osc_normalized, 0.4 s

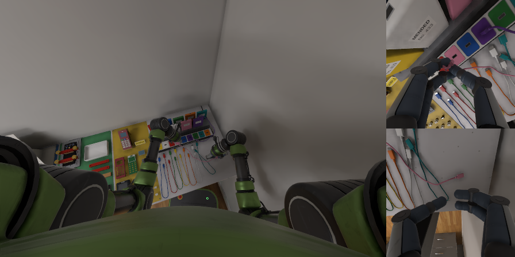R 360 -123 105, 0 0 -100, 35 -94 0, 13, tips 0 -15 130, 12 14 131, -12 14 131. L 466 137 96, 23 4 -97, -43 -89 -14, 0, tips 0 5 143, 12 -8 147, -12 6 142. Base. Head 3 62. Camera 97 3 953, 47 2 -88, 5 -100 0

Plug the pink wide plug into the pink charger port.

[0.000, 0.000, 0.000, 0.000, 0.000, 0.000, 0.80, 0.000, 0.000, 0.000, 0.000, 0.000, 0.000, 0.000, 0.000, 0.000, 0.016, -0.024, -0.039, -0.001, 0.016, 0.014, 1.00, 0.000, 0.000, 0.000, 0.000, 0.000, 0.000, 0.000, 0.000, 0.000, 0.000, 0.000, 0.000, 0.000, 0.000]
